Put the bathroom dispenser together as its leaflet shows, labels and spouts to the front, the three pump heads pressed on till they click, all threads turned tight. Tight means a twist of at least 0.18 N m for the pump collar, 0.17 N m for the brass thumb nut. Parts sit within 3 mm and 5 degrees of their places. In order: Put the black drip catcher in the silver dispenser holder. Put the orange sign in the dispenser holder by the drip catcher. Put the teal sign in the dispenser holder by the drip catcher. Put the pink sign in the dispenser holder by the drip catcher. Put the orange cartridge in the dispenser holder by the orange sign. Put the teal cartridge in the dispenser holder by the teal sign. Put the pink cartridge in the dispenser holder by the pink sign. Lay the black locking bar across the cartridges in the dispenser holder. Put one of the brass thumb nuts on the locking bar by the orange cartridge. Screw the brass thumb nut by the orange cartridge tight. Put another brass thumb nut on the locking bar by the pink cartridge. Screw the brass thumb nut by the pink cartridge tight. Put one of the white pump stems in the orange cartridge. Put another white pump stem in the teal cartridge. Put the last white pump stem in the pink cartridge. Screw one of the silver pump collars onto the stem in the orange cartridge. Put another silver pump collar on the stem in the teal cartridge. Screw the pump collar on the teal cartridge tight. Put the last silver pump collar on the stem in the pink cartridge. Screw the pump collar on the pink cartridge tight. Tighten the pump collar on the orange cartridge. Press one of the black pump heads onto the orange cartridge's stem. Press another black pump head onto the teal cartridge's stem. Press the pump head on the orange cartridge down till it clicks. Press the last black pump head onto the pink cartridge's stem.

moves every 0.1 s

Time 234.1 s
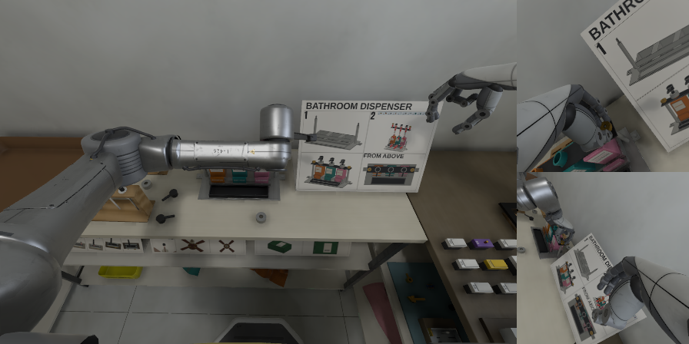C551 R605580353500600500444500583036t514524634i526577636m507577635r489543571e648515251 L514631376500600500497500400013t516465634i525435635m506437635r489456563e426584328 E501551

L500499499500525500500t503467485i497517493m500514493
L500499498500544500500t503468486m500513493r500499498e468481500
L500499497500552499500t503470487i498517493m499511494
L500500497499552499500t502472489i498517494m499509496r500499499
L501500496499550499500t502471488i498518493m499510495r500499499
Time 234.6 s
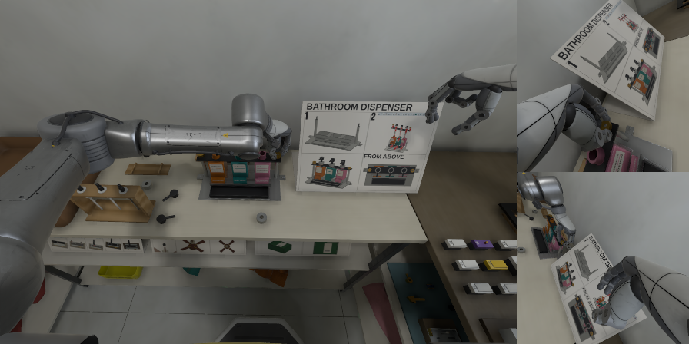C551 R605581353500600500444500583036t514524634i526577636m507577635r489543571e649515251 L514631376499600500425499433012t516463633i526434635m506438634r489454561e414574328 E501551

L500500496499548499500t502471488i497518493
L499499497499546499500t502472488
L499499497500544499500t502472488
L500498495500534499500t502472488i496523492m501508497
L500498493499517499500t501472488i496524491m501505498
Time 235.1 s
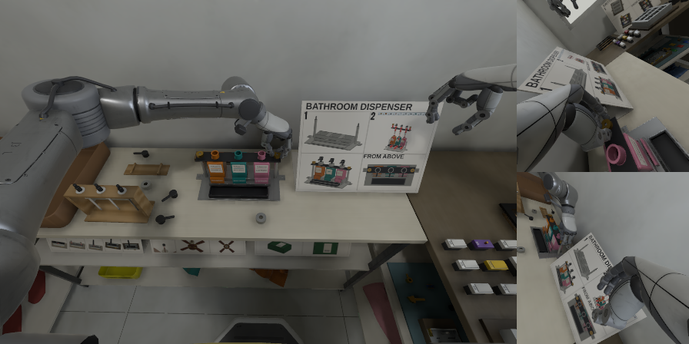C551 R605581353500600499444500583036t514524634i526577636m507577635r489543571e648515250 L513631376500600501400500496009t517462633i526431636m505443632r489454560e415560331 E501551

Lt501472488m501503499
Lt501474489i497521492m501501499
Lt500476491i499520493m501501500
L501499493t500488496i499511497
L501499494t500501500i499500500m500501500
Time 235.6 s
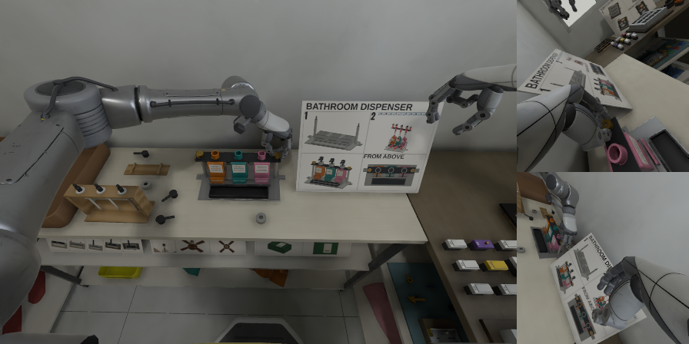C551 R605581352500600500444500583036t514524634i526577636m507577635r489543571e649515249 L514631377501600500400501500010t516463633i526431637m506443633r489454560e416561331 E501551

L500499495m500499500
L500498495i499499500
Lt500500499i499499500m500498500
L500498495m500497500
L500497495t499504500i500496500m500493500r500500501
L500496495t499507501i501496499m501485501r500502505
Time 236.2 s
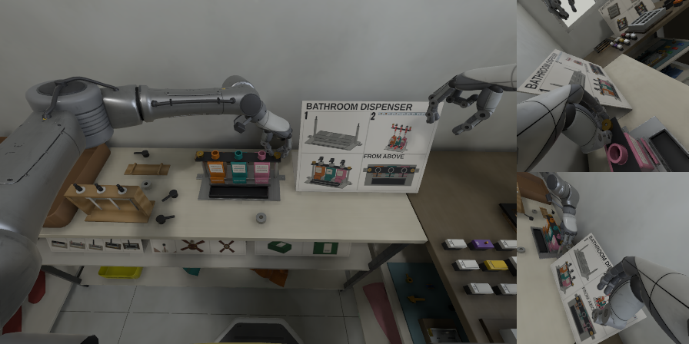C551 R605581353500600500444500583036t514524634i526577636m507577635r489543571e649515250 L514631377501600500400501501015t516466633i524428637m505441633r489454560e417561331 E501551

L500495495t499506501i501498499m501483502r500501506
L498494498t500503500i501502499m502489501r500501506
L498495499t500500501m501498501r500501506
Lm500502501
Lr500501503
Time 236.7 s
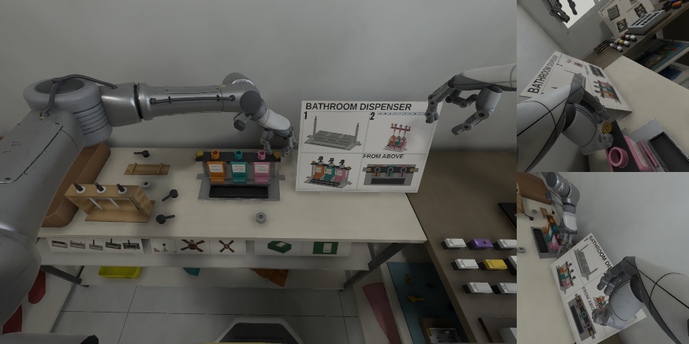C551 R605581353500600500444500583036t514524634i526577636m507577635r489543571e648515251 L514629376500600500400500501028t515471634i525427635m507426635r489456570e416560332 E501551

L499499499
hold
L499491499
L499478499
L499466499e499480502
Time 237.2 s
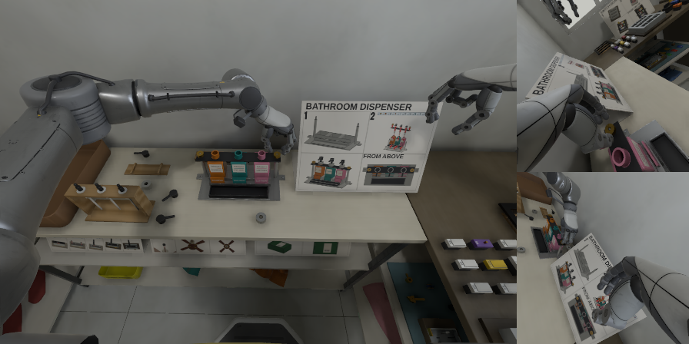C551 R605581353500600500444500583036t514524634i526577636m507577635r489543571e648515251 L514625376501600500400501501027t515470635i525428635m506427636r489457571e416558332 E501551

L499460499e499474502
L499464498e501480502
L499473498
L498484499
L498493500
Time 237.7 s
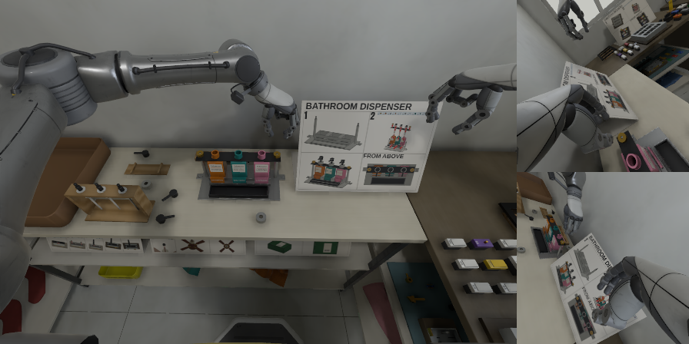C551 R605580353500600500444500583036t514524634i526577636m507577635r489543571e648515251 L514609376500600500400500501027t515470635i525428635m506427636r489457571e414548333 E501551

hold
hold
hold
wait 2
Lt499505500i500494501m500504497
Lt497516502i497481503m499518485
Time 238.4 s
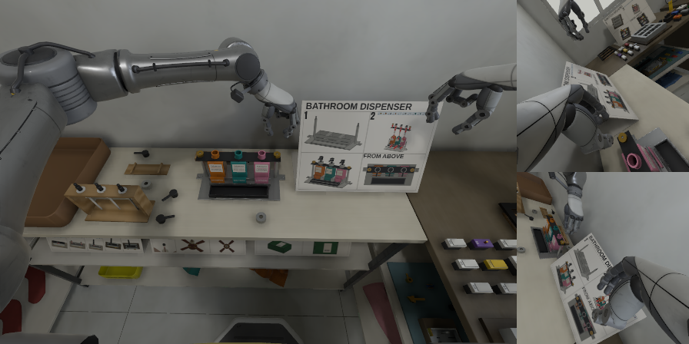C551 R605580353500600500444500583036t514524634i526577636m507577635r489543571e648515251 L514609377500600500400500501030t515473635i525424636m506431633r489457571e415548333 E501551

Lt495529501i496469501m499523467
Lt495532498i493471498m500519456
Lt497523496i494480496m501507464
Li495491497m501502483
Li498497499m501500494
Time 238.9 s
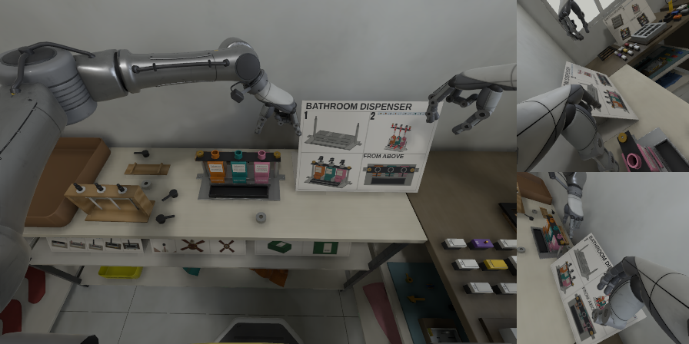C551 R605580353500600500444500583036t514524634i526577636m507577635r489543571e648515251 L514609377500600500400500501072t509509633i517389635m506453583r489457571e415548333 E501551

Lm500500497
L498499498t501496501i500502501
L490499496t501492501i500506501
L479500493t502489501i500509501
L468501489t502489500i500510500
L460502487t502490500i500510500
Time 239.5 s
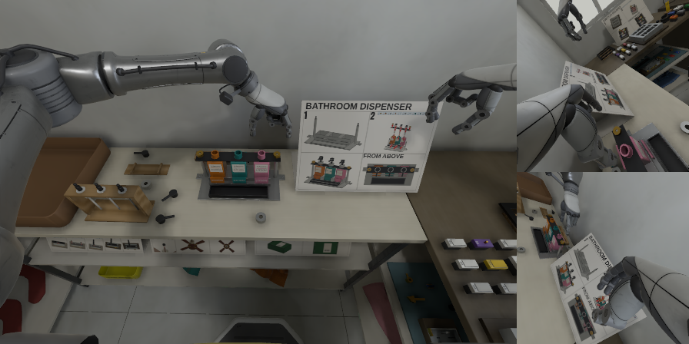C551 R605580353500600500444500583036t514524634i526577636m507577635r489543571e648515251 L506609374500600500400500501056t511498634i517399636m506453580r489457571e406548330 E501551

L458502486t502490500i500510500e467497486
L457502486t502490500i500510500
L458502486t502489500i500510500
L457502486499501501500t502490500i500510500
L457502486t502491500i500511500
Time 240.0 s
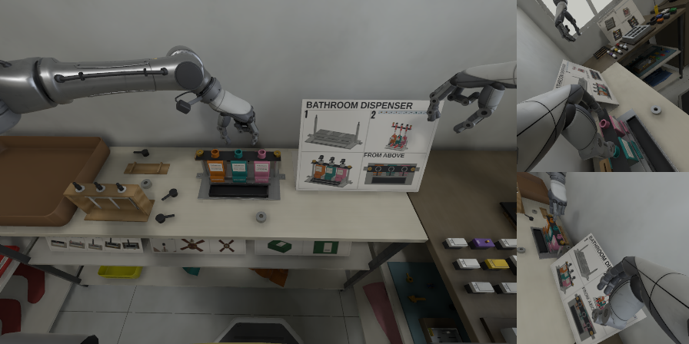C551 R605579353500600500444500583036t514524634i526577636m507577635r489543571e648515251 L484610367500600501400500501032t513482634i517415636m506453580r489457571e387546320 E501551

L457502486t501493500i499511500e471497480
L458502486t501493500i500511500e473496478
L458502486t501492500i500506499e473497476
L458503486t500499500i501505499e475497475
L457502486t501488497i502516496m500499498r500500498
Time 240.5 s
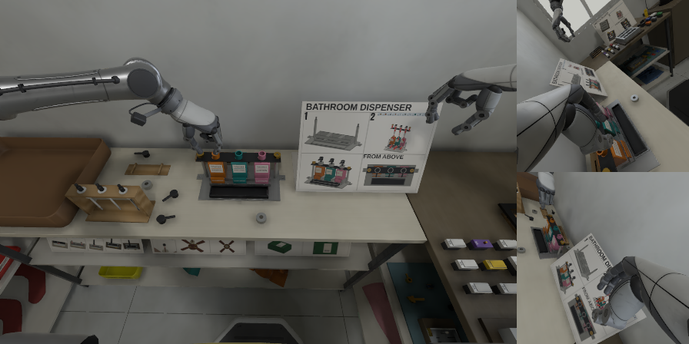C551 R605581353500600500444500583036t514524634i526577636m507577635r489543571e649515251 L462612360500600500400500501015t515472634i517428635m506454580r489457571e372545306 E501551

L457503486t500499500i499501500m500499500r500500501
L458501486t500498500i499500500r500500501
L458501486t501490498i501507498m500500498r500499499
L458502487t500501501i500496501m500501500r500499500
L458502487500501500500i499494502r500500501e485491475
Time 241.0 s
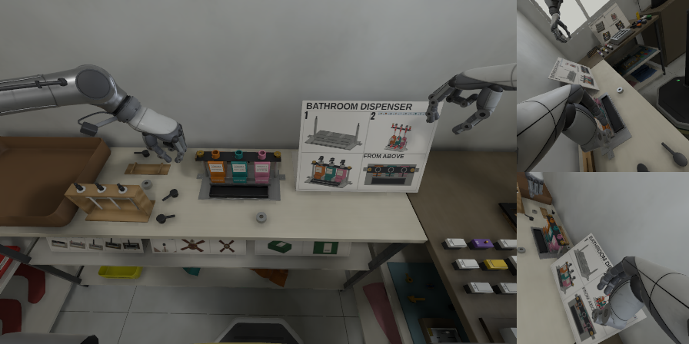C551 R605580353500600500444500583036t514524634i526577636m507577635r489543571e649515251 L441613354500600500400500501001t517463633i518438633m507453578r489456570e360542291 E501551

L458502486m500500502
L458502486
L458503487
L458504487
L460505487
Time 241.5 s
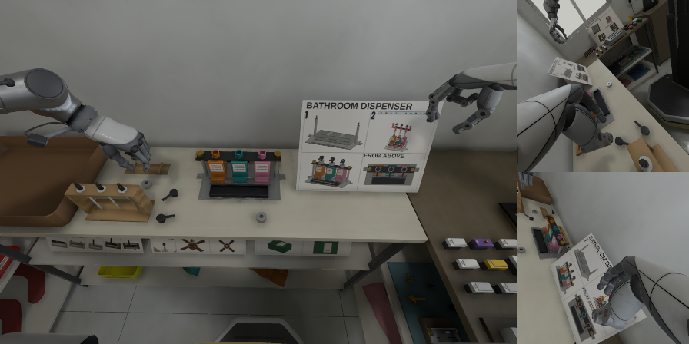C551 R605580353500600500444500583036t514524634i526577636m507577635r489543571e649515251 L417615346501600501400501502012t515469634i517430636m507453580r489456572e353537276 E501551

L464506488
L471506490
L479506493
L486505495
L494502496
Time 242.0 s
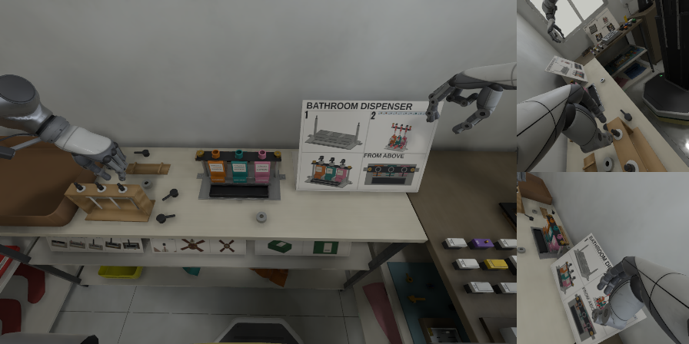C551 R605580353500600500444500583036t514524634i526577636m507577635r489543571e649515251 L403618342501600500400501502012t515469635i517430636m507453580r489456572e351536269 E501551

L498500498
L500499499
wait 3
L501499499
L502499499
hold
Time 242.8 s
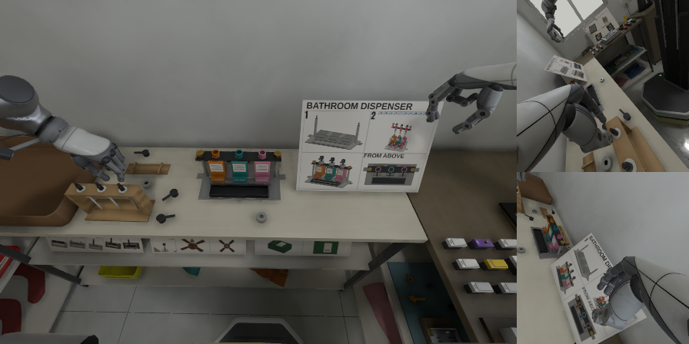C551 R605580353500600500444500583036t514524634i526577636m507577635r489543571e649515251 L402618341500600500400500502012t515469635i517430636m507453580r489456572e351536269 E501551

hold
hold
L501508499e502501507
L501516499e502506509
L501518500
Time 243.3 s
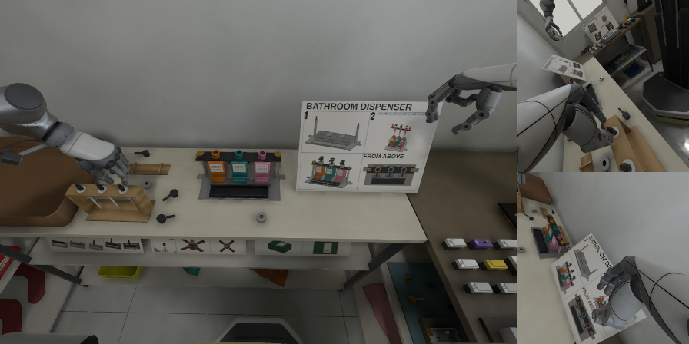C551 R605580353500600500444500583036t514524634i526577636m507577635r489543571e649515251 L403623342500600500400500502012t515469635i517430636m507453580r489456572e351537271 E501551

L500516499
L500512499
L500509498
hold
hold
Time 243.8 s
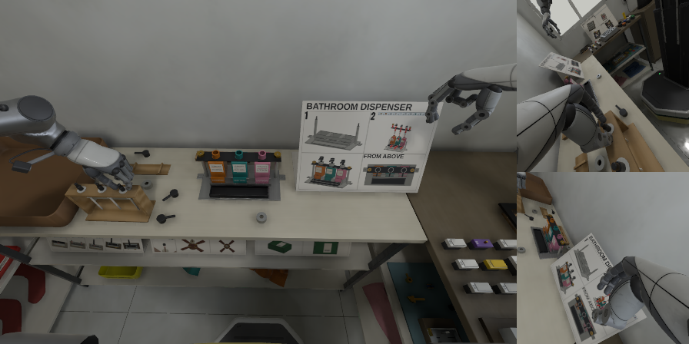C551 R605580353500600500444500583036t514524634i526577636m507577635r489543571e649515251 L403629342500600500400500502012t515469635i517430636m507453580r489456572e351541272 E501551

L500499499
hold
Lt501497500i500503500
Lt501494500i500506500
Lt501494500i500507500
Lt501495500i501507500
Lt501495500i501507500
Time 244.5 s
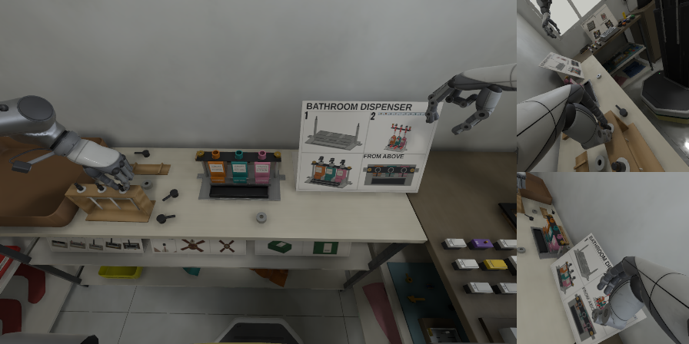C551 R605580353500600500444500583036t514524634i526577636m507577635r489543571e649515251 L403629342500600500400500502002t516463635i517437636m507453580r489456572e351541272 E501551

Lt500499499i500503499
Lt500494498i501507497m500500499r500500499
Lt501488496i502512495m500500496r500500497
Lt502484495i503514495
Lt501485495m500500497r500500497
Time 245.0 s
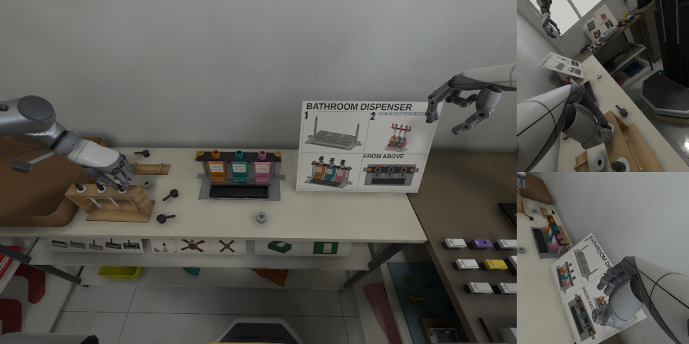C551 R605580353500600500444500583036t514524634i526577636m507577635r489543571e649515251 L403629342500600500400500502000t517462634i518439635m507453577r489456569e351541272 E501551

Lt501486495i502514495m500500497r500500497
Lt501486496m500500497r500500497
Lt501487496m500500497r500500497
L500498499t501487496m500500497r500500497
L500492499t501486495m500500497r500499497
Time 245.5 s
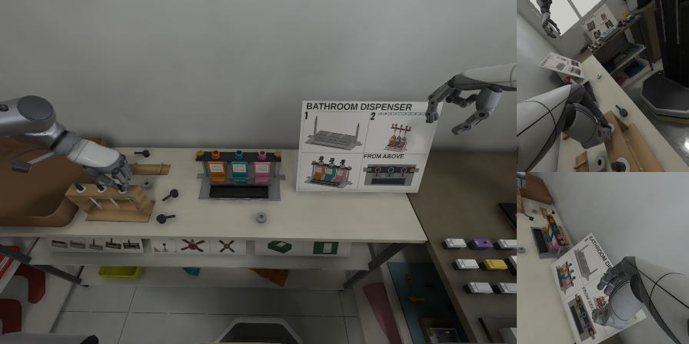C551 R605580353500600500444500583036t514524634i526577636m507577635r489543571e649515251 L403628342500600500400500502000t517461634i517439636m507452573r489456565e351541272 E501551

L500483499t501486495m500500497r500499497
L500470499t501486495m500500497
L501460499t501486496m500500497r500499498
L500456499t501486496m500499498
L501456499t501486496r500499499
